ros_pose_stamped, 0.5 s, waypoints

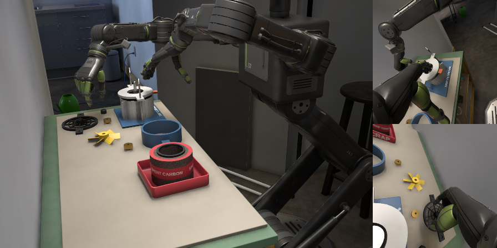R 613 -138 94, -1 -1 -100, 68 73 -1, 28, tips 15 17 124, 16 76 125, 6 43 74, -10 40 66, -22 39 60. L 375 -79 144, -2 -3 -100, -65 76 -1, 96, tips 15 29 113, 21 -123 113, 4 -123 115, -12 -123 111, -29 -118 91. Base. Camera 672 1103 486, -26 -89 -38, -95 30 -4
right_pose: {position: {x: 0.6132, y: -0.1382, z: 0.0937}, orientation: {x: -0.365, y: -0.931, z: 0.004, w: 0.003}}
right_gripper: {position: 0.0277}
right_thumb: {thumb_x: 0.0152, thumb_y: 0.0171, thumb_z: 0.1240}
right_index: {index_x: 0.0156, index_y: 0.0763, index_z: 0.1253}
right_middle: {middle_x: 0.0064, middle_y: 0.0434, middle_z: 0.0741}
right_ring: {ring_x: -0.0096, ring_y: 0.0404, ring_z: 0.0661}
right_little: {little_x: -0.0215, little_y: 0.0390, little_z: 0.0598}
left_pose: {position: {x: 0.3751, y: -0.0791, z: 0.1443}, orientation: {x: 0.349, y: -0.937, z: 0.011, w: 0.017}}
left_gripper: {position: 0.0960}
left_thumb: {thumb_x: 0.0153, thumb_y: 0.0291, thumb_z: 0.1128}
left_index: {index_x: 0.0212, index_y: -0.1227, index_z: 0.1129}
left_middle: {middle_x: 0.0038, middle_y: -0.1231, middle_z: 0.1146}
left_ring: {ring_x: -0.0123, ring_y: -0.1234, ring_z: 0.1110}
left_little: {little_x: -0.0286, little_y: -0.1183, little_z: 0.0911}
base: {forward: 0.0000, left: 0.0000, turn_left: 0.000}

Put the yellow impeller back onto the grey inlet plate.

right_pose: {position: {x: 0.6137, y: 0.0043, z: 0.0609}, orientation: {x: -0.443, y: -0.896, z: 0.003, w: 0.002}}
right_gripper: {position: 0.0279}
right_thumb: {thumb_x: 0.0153, thumb_y: 0.0170, thumb_z: 0.1240}
right_index: {index_x: 0.0156, index_y: 0.0764, index_z: 0.1253}
right_middle: {middle_x: 0.0057, middle_y: 0.0436, middle_z: 0.0741}
right_ring: {ring_x: -0.0096, ring_y: 0.0403, ring_z: 0.0653}
right_little: {little_x: -0.0214, little_y: 0.0391, little_z: 0.0599}
left_pose: {position: {x: 0.3385, y: -0.0521, z: 0.1185}, orientation: {x: 0.302, y: -0.953, z: 0.008, w: 0.016}}
left_thumb: {thumb_x: 0.0153, thumb_y: 0.0291, thumb_z: 0.1129}
left_index: {index_x: 0.0211, index_y: -0.1227, index_z: 0.1129}
left_middle: {middle_x: 0.0038, middle_y: -0.1233, middle_z: 0.1145}
left_ring: {ring_x: -0.0122, ring_y: -0.1236, ring_z: 0.1110}
left_little: {little_x: -0.0288, little_y: -0.1191, little_z: 0.0900}
